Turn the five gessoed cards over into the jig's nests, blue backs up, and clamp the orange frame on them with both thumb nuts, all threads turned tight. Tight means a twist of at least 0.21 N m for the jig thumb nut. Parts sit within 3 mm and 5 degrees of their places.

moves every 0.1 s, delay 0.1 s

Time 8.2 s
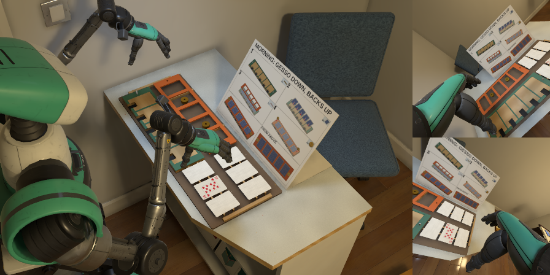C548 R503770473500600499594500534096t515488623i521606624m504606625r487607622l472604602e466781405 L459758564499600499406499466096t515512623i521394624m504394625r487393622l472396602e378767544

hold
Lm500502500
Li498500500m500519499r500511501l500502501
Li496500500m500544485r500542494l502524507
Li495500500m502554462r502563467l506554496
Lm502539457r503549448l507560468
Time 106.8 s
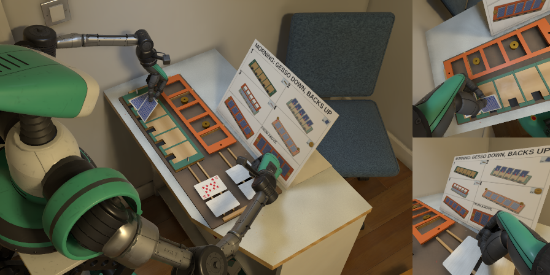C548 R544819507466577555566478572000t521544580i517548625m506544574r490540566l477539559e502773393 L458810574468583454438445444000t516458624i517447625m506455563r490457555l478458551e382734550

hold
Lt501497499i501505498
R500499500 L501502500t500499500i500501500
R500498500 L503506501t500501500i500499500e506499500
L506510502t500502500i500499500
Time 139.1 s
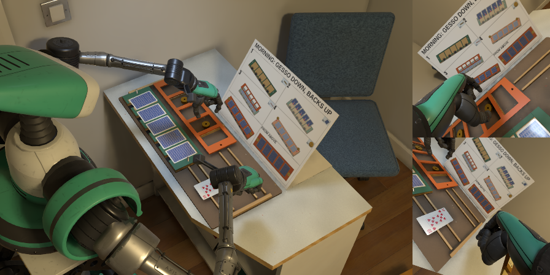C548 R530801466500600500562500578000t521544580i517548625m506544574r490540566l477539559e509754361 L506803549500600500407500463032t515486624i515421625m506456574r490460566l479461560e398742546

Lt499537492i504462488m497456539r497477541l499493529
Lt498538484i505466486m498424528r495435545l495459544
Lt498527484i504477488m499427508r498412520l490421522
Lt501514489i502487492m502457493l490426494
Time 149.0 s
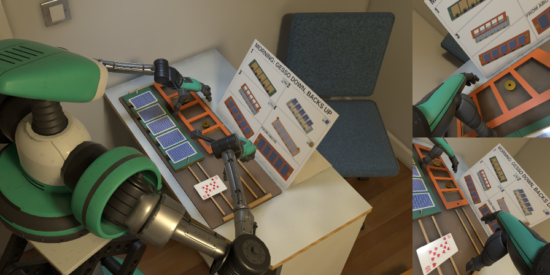C548 R527801493501600500548499588096t515488623i524606624m506606625r490540566l479539559e524754386 L494820573500600499415500448096t515521618i521386619m504385620r488384617l472387596e391749545

L500516500
L500511499501501500500
L499505500
hold
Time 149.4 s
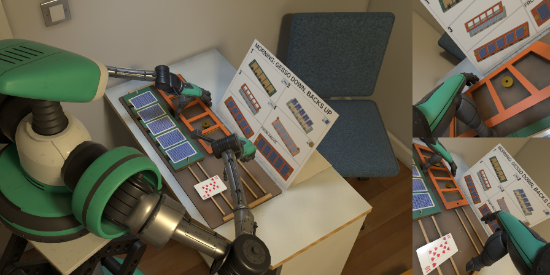C548 R527801493501600500548499588096t515488623i524606624m506606625r490540566l479539559e524754386 L494826573500600500415500448096t515521618i521386619m504385620r488384617l472387596e393752543

Lt502501500
L500500500
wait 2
Lt500502499
hold
Lt499498501i500504502m500503502r500504502l500503502
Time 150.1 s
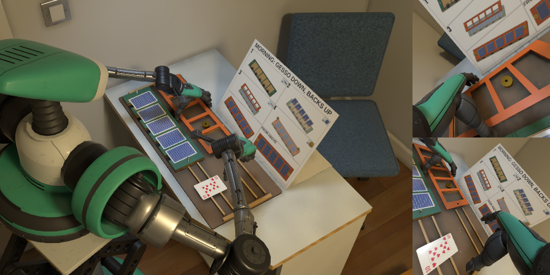C548 R527801493501600500548500588096t515488623i524606624m506606625r490540566l479539559e524754386 L494827573500600500414500448096t516521618i521386619m504385620r488384617l472387596e393752543

Lt499497502i500505503m500504503r500506503l500505503
Li500505503m500504503r500506503l500504503
Lt500498502i500505503m500505503r500505503l500505504
Lt500496503i500505503m500505503r500504502
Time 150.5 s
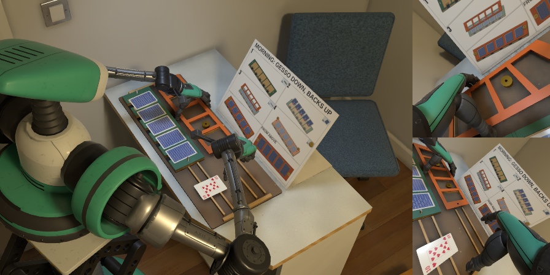C548 R527801493501600500548499588096t515488623i524606624m506606625r490540566l479539559e524754386 L494827573500600500414500448096t515519619i521390622m504388623r488389619l472391599e393752543

Lt500495503i500501501m500505502r500504501l500505503
Lt500498500m500506501r500505501l500504502
Lm500505500r500506500
Lt500494502i500504502m500499500r500501501l500502501
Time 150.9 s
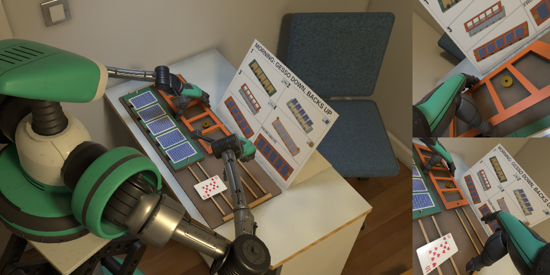C548 R527801493501600500548499588096t515488623i524606624m506606625r490540566l479539559e524754386 L494826573500600500414500448096t515518621i521391623m504395625r488394621l472398603e393752543

Lt499487504i500506502m500500501r500501501
Lt499481506i500508503m500502501r500503501
Lt500480505i500509503m500504500r500502500
Lt500480505m500503500
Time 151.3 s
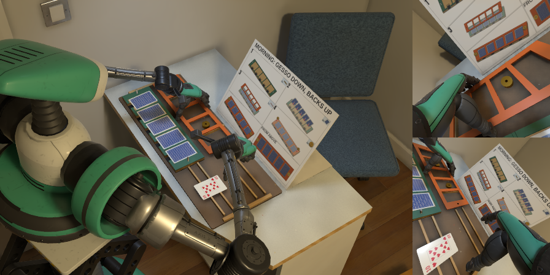C548 R527801493501600500548499588096t515488623i524606624m506606625r490540566l479539559e524754386 L494826573501600500414500448096t515517621i521392623m504395626r488395622l472400604e393752543

Lr500503501
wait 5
L500498500
L500495500
L500491500e498493503
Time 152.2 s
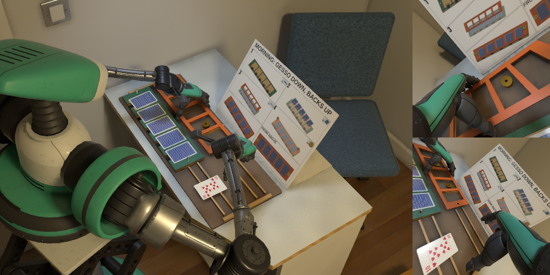C548 R527801493501600500548499588096t515488623i524606624m506606625r490540566l479539559e524754386 L493826573500600499414500448096t515516622i521392623m504395625r488394621l472400604e393752543

L500487500t499483504i500510503m500504500
L500485500
L500486499
L501488500
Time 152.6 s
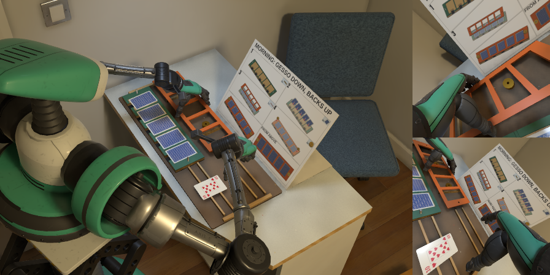C548 R527801493501600500548499588096t515488623i524606624m506606625r490540566l479539559e524753386 L493822573500600500414500448096t515516622i521392623m504395625r488394621l472400604e392749544

L501491501
hold
hold
hold
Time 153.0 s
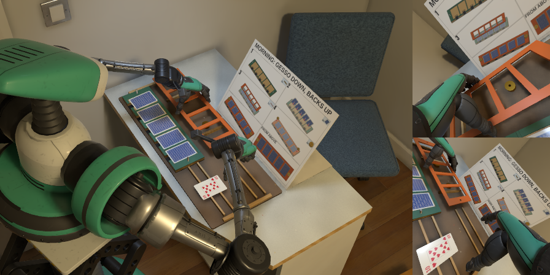C548 R527801493501600500548500588096t515488623i524606624m506606625r490540566l479539559e524753386 L494819573500600500414500448096t515516622i521392623m504395625r488394621l472400604e391748545

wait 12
Li500509503m500505501r501503501
hold
hold
hold
hold
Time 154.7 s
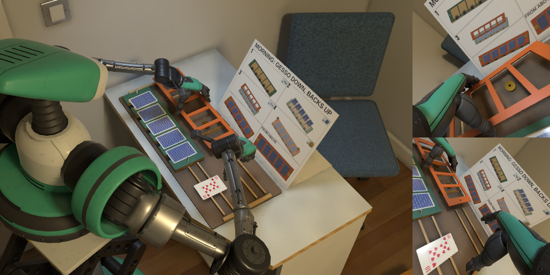C548 R527801493501600500548499588096t515488623i524606624m506606625r490540566l479539559e524753386 L494819573500600500414500448096t515515622i521392623m504395625r488394621l472400604e391748545

hold
hold
hold
Lt499484504m500505501
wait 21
Lt500484504r499502501
hold
hold
hold
hold
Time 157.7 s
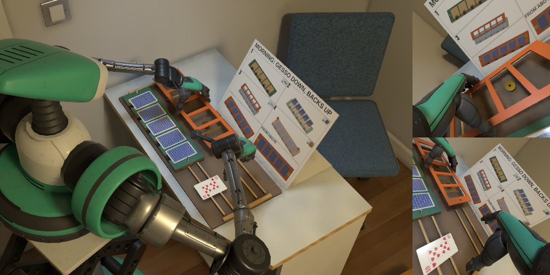C548 R527801493501600500548500588096t515488623i524606624m506606625r490540566l479539559e524753386 L494819573500600500414500448096t515516622i521392623m504395626r487394622l472400604e391748545

hold
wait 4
Li499509503r501501500
hold
L499498499
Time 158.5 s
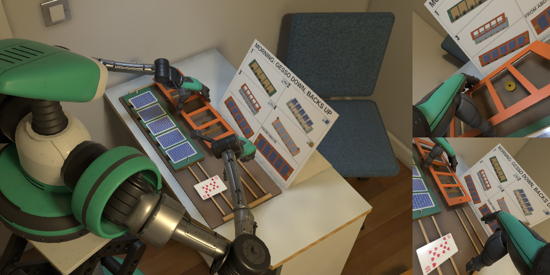C548 R527801493501600500548500588096t515488623i524606624m506606625r490540566l479539559e524753386 L494819573500600500414500448096t515516622i521392623m504395626r488394622l472400604e391748545

L496496497499500500500
L491492495
L484488491498500499500
L478486487497500499500
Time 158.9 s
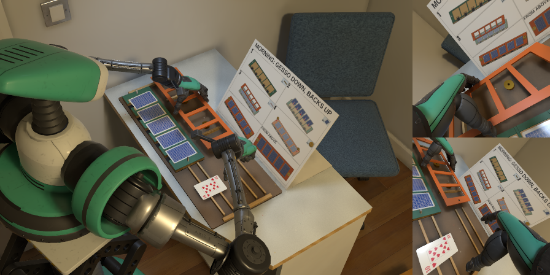C548 R527801493501600500548500588096t515488623i524606624m506606625r490540566l479539559e524753386 L492817572500600499414500448096t515516622i520392623m504395626r488394622l472400604e389748546

L471488482
L466490478498500500500
L463495476
L464500476e465493500
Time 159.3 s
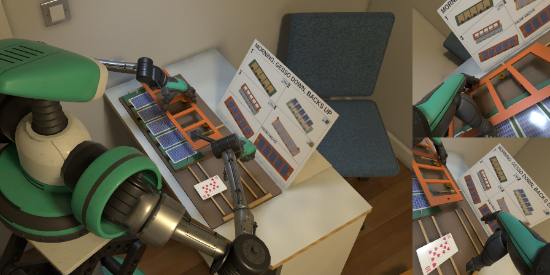C548 R527801493501600500548500588096t515488623i524606624m506606625r490540566l479539559e524753386 L480812565502600496415499448096t515516622i520392623m504395626r488394622l472400604e376746547

L470505480
L476507484
L483507489
L489506492
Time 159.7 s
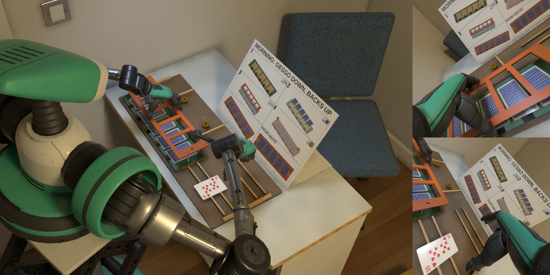C548 R527801493501600500548500588096t515488623i524606624m506606625r490540566l479539559e524754386 L468814557502600496415499448096t515516622i520392623m504395626r488394622l472400604e364744546

L494503496
hold
hold
hold
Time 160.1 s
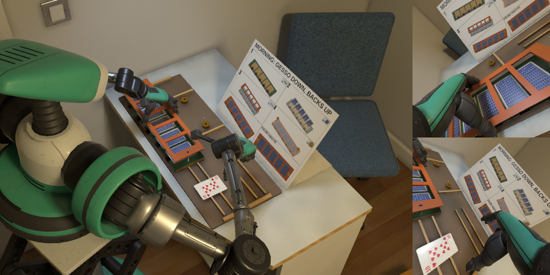C548 R527801493501600500548499588096t515488623i524606624m506606625r490540566l479539559e524754387 L466816556501600496415499448096t515516622i520392623m504395626r488394622l472400604e361744546

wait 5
L500500499
hold
hold
L500499500t500485504i501509503r499502500
hold
hold
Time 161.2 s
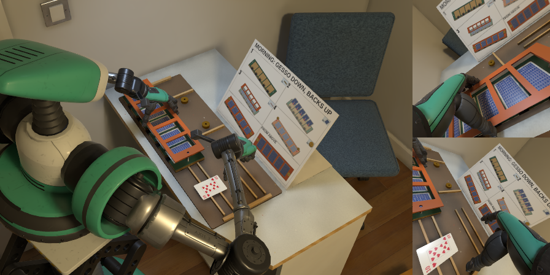C548 R527801493501600500548499588096t515488623i524606624m506606625r490540566l479539559e524754387 L466816556501600496415499448096t515516622i521392623m504395626r488394621l472400604e361744546

hold
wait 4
Li499509503r500503501
hold
hold
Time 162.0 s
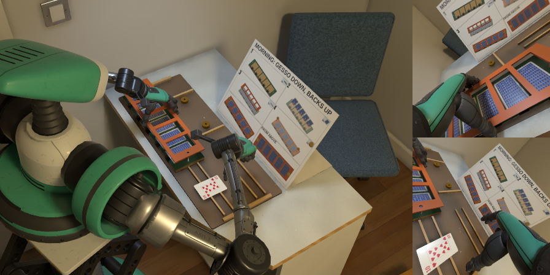C548 R527801493501600500548500588096t515488623i524606624m506606625r490540566l479539559e524754387 L466816556501600496415499448096t515516621i521392623m504396626r487394621l472400604e361744546

hold
hold
hold
L501501501500501500500
L501503502
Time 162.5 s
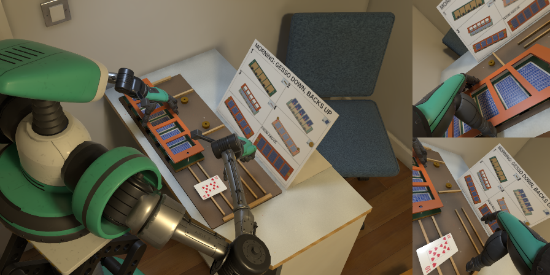C548 R527801493501600500548499588096t515488623i524606624m506606625r490540566l479539559e524754387 L466816556501600496415499448096t515517621i520393624m504396626r487395622l472400604e361744546

L501504501500501500500
L500505500
L500505500
L499506500
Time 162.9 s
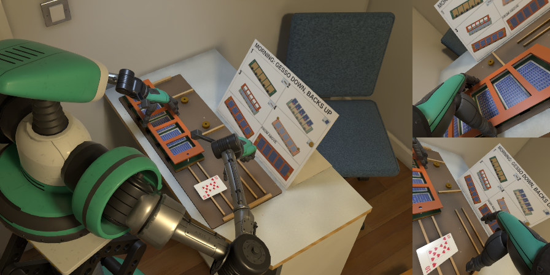C548 R527801493501600500548500588096t515488623i524606624m506606625r490540566l479539559e524754387 L467818556501600496414499449096t515517621i520393624m504396626r487395622l472400604e362745546

L500505500
L500506500
L500506500
L499506499
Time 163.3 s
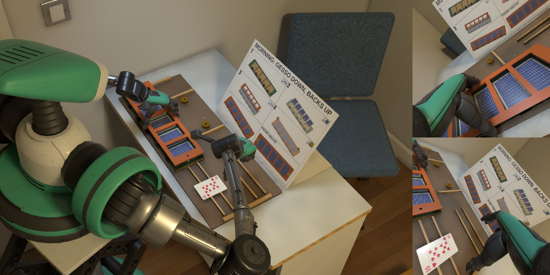C548 R527801493501600500548499588096t515488623i524606624m506606625r490540566l479539559e524754387 L467820557501600496414499449096t515517621i520393624m504396626r487395622l472400604e363746545

L500505499
L500505500
L500505500i500508503r501501500
L499506500
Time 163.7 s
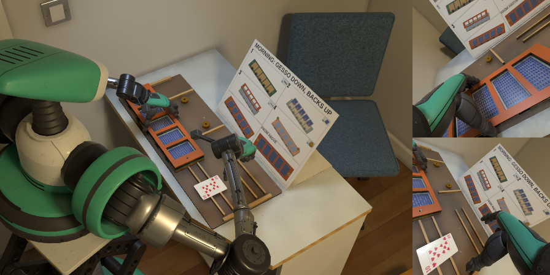C548 R527801493501600500548499588096t515488623i524606624m506606625r490540566l479539559e524754387 L467823556501600496414499449096t515517621i520393624m504396626r487395622l472400604e363747545

L499506500
L499506500
hold
L499501499
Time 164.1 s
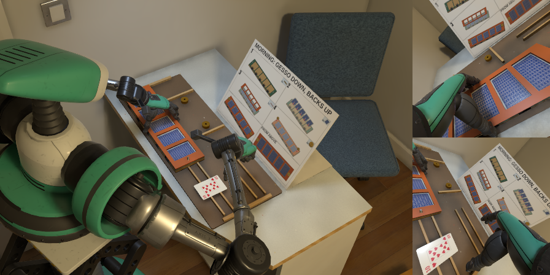C548 R527801493501600500548500588096t515488623i524606624m506606625r490540566l479539559e524754387 L467825557502600496414499449096t515516621i521392623m504395626r488394621l472400604e363748545

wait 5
Lt499489503i500506502m500504501
Lt500496501i500502501m500501500r500501500
L499499499t500501500i500499500m500499500r500499500
Lt500502499i500499499m500499499r500498500l500498499
L500499500i500498499m500499499r500498500l500497498
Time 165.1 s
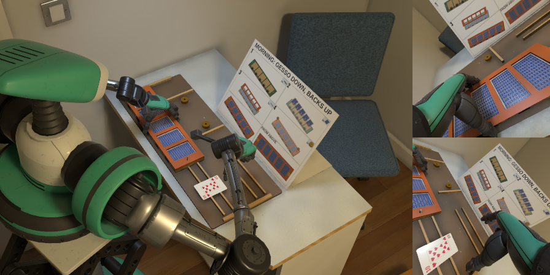C548 R527801493501600500548500588096t515488623i524606624m506606625r490540566l479539559e524754387 L466825556501600496414499449096t515518621i521391623m504393625r488393621l472400604e363748545

L500498500t500502498i500497498m500498498r500498499l500497498
L500494500t500504497i500490495m500494497r500493496l500493496
L500487500t500505497i500492494m500492495r500491495l500491494
L500478500t500502498i501489493l500493495
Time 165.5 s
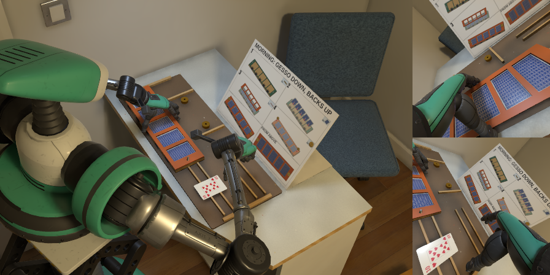C548 R527801493501600500548499588096t515488623i524606624m506606625r490540566l479539559e524754387 L466824556501600496414499449096t515522618i521388621m504389623r488388619l471393600e363748545

L500472500t501500500i500497497m500496498l500496497
L500474500t500499500i500501500
L500482500
L500491500t499500500
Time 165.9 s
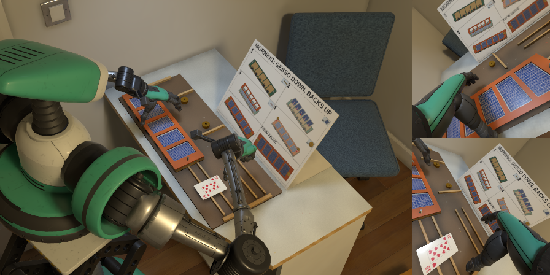C548 R527801493501600500548499588096t515488623i524606624m506606625r490540566l479539559e524754387 L466814556501600496414499449096t516522617i521383618m504384620r488383616l471387596e361744546

hold
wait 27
Li500501501r500501500
Lt500498502i501503503m501502501r499509503l500501501
Lt500494504i502506505m501505503r500546499l502523510
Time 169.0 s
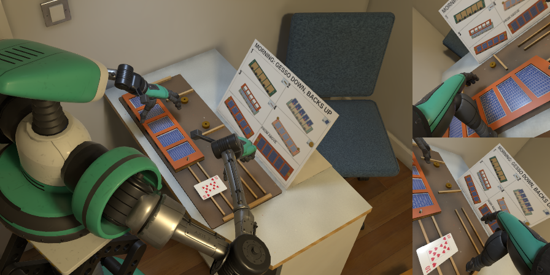C548 R527801493501600500548499588096t515488623i524606624m506606625r490540566l479539559e524754387 L466813556501600496414499449096t515522618i521384618m504383620r488383616l471387596e361744546

Lt500491505i503508505m502508505r501568477l506560502
Lt500492503i502507503m502508504r502559452l507569473
Lr501528455l504543456
Ll502513465
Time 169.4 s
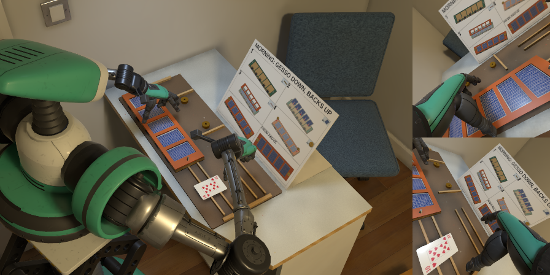C548 R527801493501600500548499588096t515488623i524606624m506606625r490540566l479539559e524754387 L466813556501600496414499449096t515514622i524393624m506391624r489454592l477449596e361744546

Lr501501495l500499487
Lr501500498l501500496
Lr500500498
Lr500500498l500500498
Lr500500499
